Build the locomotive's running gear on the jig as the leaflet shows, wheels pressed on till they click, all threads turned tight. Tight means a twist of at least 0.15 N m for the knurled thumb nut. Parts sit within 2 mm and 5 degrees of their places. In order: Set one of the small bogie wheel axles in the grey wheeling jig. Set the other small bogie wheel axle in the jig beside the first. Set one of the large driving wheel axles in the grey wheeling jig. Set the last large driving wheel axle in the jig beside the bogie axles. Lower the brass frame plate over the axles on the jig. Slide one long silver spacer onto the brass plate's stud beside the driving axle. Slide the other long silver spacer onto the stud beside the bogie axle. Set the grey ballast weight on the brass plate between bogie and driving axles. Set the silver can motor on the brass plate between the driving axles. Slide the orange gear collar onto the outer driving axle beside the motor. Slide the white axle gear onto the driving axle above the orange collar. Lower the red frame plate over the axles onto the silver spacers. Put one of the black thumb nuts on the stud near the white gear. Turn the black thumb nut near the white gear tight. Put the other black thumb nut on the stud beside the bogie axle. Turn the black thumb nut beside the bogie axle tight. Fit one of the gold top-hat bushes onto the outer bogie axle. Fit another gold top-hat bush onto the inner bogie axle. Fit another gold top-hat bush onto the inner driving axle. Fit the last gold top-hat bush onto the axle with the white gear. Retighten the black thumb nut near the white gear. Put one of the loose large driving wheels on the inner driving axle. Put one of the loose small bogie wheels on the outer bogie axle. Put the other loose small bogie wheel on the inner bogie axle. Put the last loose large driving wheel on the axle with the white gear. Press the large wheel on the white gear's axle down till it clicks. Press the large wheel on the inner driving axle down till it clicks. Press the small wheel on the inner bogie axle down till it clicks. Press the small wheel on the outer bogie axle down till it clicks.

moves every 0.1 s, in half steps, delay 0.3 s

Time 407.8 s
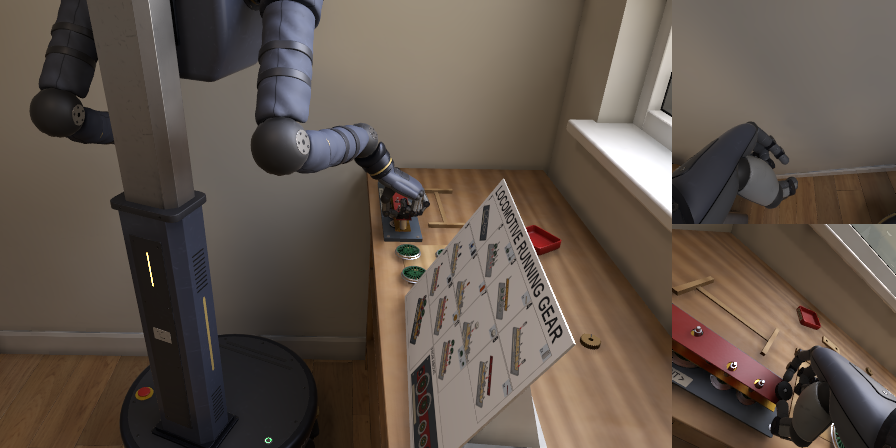C529 R544649532500600501600500499014t513527607i522568608m507545569r490541563l479540557e483579462 L374664604500600500539500408010t515471624i515436626m506456574r490460566l478461559e371581509

Rt506509498i495491497
Rt507507498i495493497
hold
Rt506505498i495494497
Rt507505498i495494497
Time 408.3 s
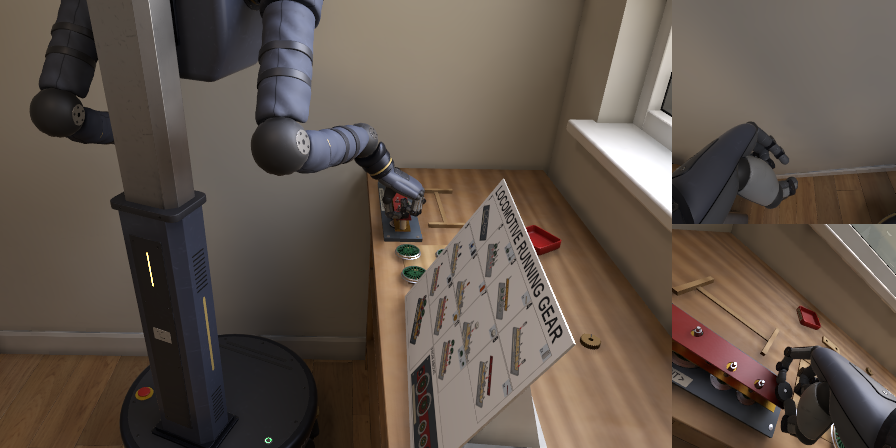C529 R544649532500600501600500499003t506534606i529559608m507545569r490541563l479540557e483579462 L374664604500600500539500408010t515471624i515436626m506456574r490460566l478461559e371581509

Rt508505497i495494496
Rt509505497i495494496
Rt508505496i495493496
Rt507505496i495492496
Rt506506496i497492496
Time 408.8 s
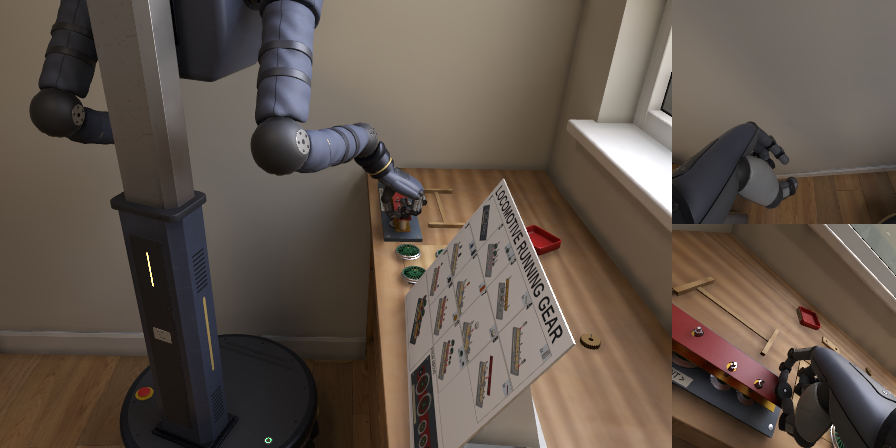C529 R544649532500600501600500499006t510533607i526562609m507545569r490541563l479540557e483579462 L374664604500600500539500408010t515471624i515436626m506456574r490460566l478461559e371581509

Rt502498499i497499499
Rt501497499i499502499
Rt501496500i500504500
Rt499497500i502503500
Rt494499500i507501500
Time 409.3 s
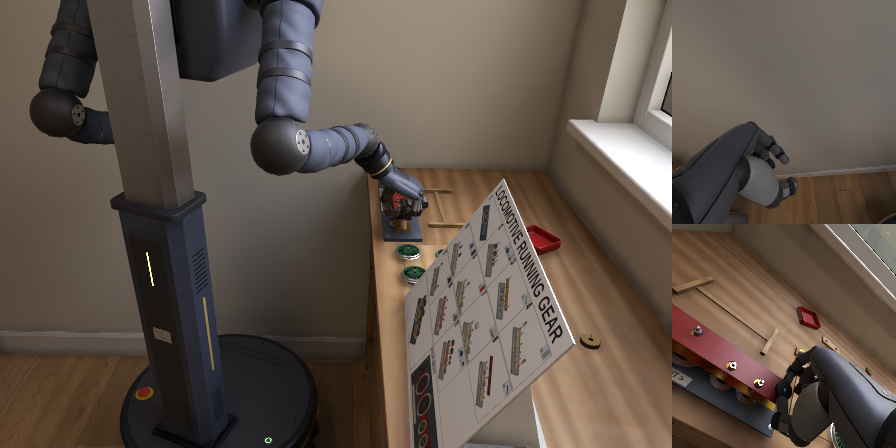C529 R544649532500600501600500499009t517530607i518564609m507545569r490541563l479540557e483579462 L374664604500600500539500408010t515471624i515436626m506456574r490460566l478461559e371581509

Rt489502500i510498500
Rt488503500i511495500
Rt493504500i506495500
Rt499506499i500493498
Rt504509498i495492497
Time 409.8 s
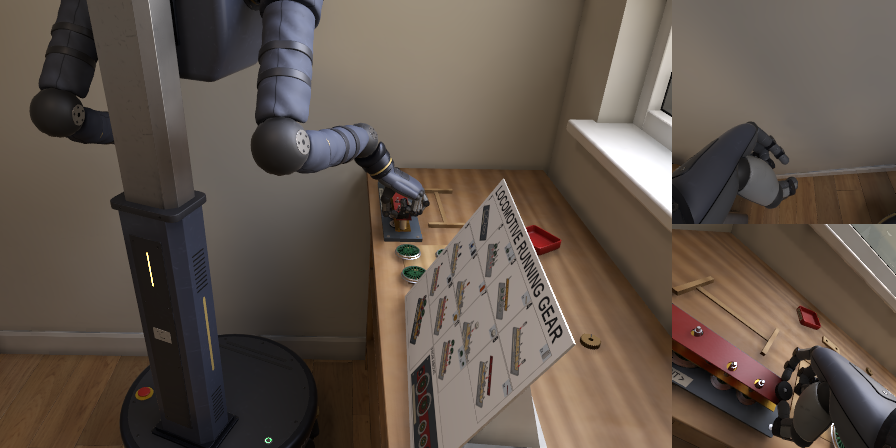C529 R544649532500600501600500499014t511527607i525567609m507545569r490541563l479540557e483579462 L374664604500600500539500408010t515471624i515436626m506456574r490460566l478461559e371581509

Rt506509498i494491497
Rt506505499i496494498
Rt507505498
Ri496494497
Rt507505498i495495497
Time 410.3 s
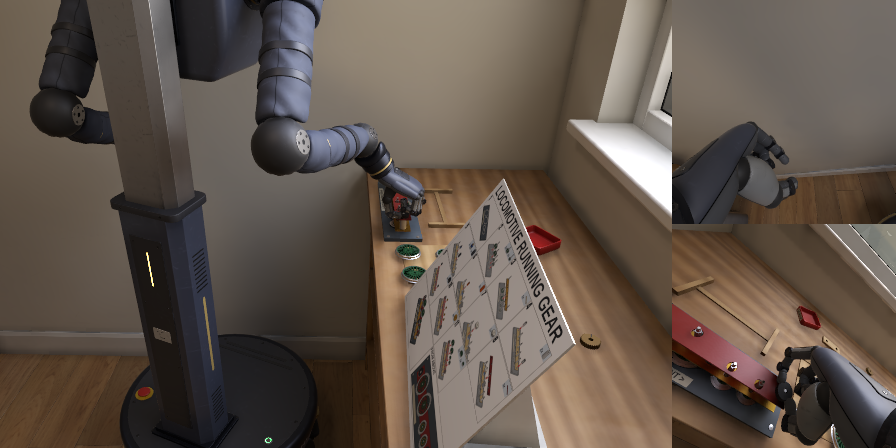C529 R544649532500600501600500499003t505534606i528560608m507545569r490541563l479540557e483579462 L374664604500600500539500408010t515471624i515436626m506456574r490460566l478461559e371581509

Rt508505497i494495496
Rt509505497
Ri496493496
Rt507505496i497492496
Ri497492496
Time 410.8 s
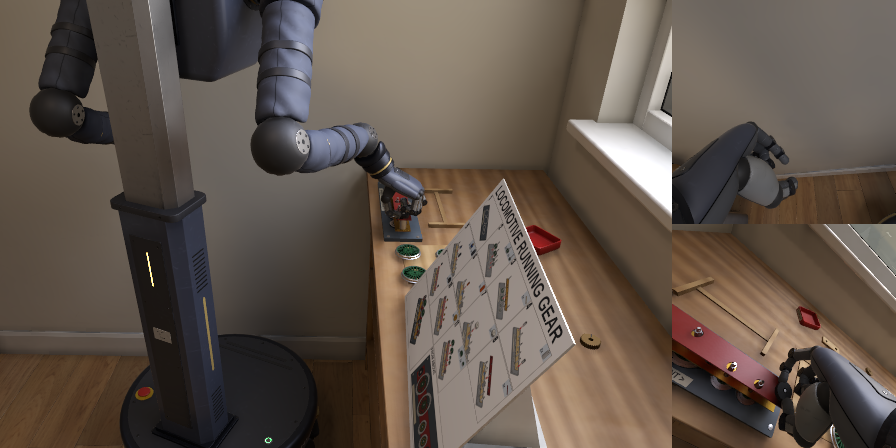C529 R544649532500600501600500499006t510533607i525563609m507545569r490541563l479540557e483579462 L374664604500600500539500408010t515471624i515436626m506456574r490460566l478461559e371581509

Rt501497499i498501499
Rt500496499i500504499
hold
Rt496498500i504502500
R500500500t491501500i508499500
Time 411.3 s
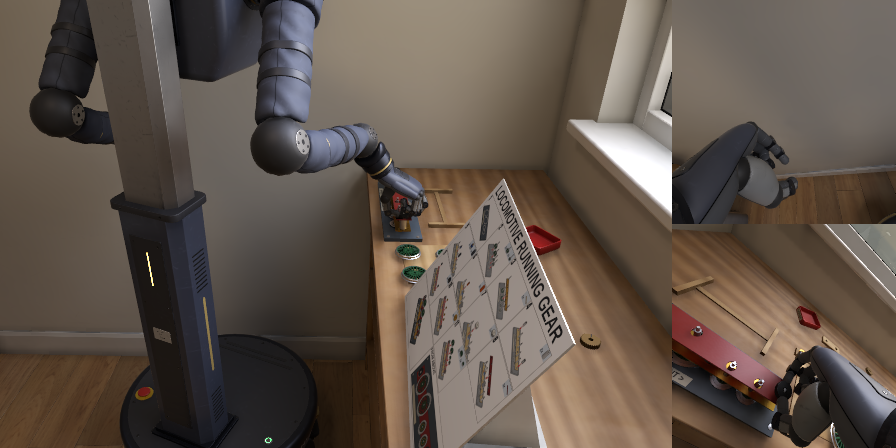C529 R544649532500600501600500499009t516530607i518564608m507545569r490541563l479540557e483579462 L374664604500600500539500408010t515471624i515436626m506456574r490460566l478461559e371581509

Rt489502500i510496500
Rt492504500i508495500
Rt497505500i502494500
Rt503508499i497492498
Rt506509498i494491497
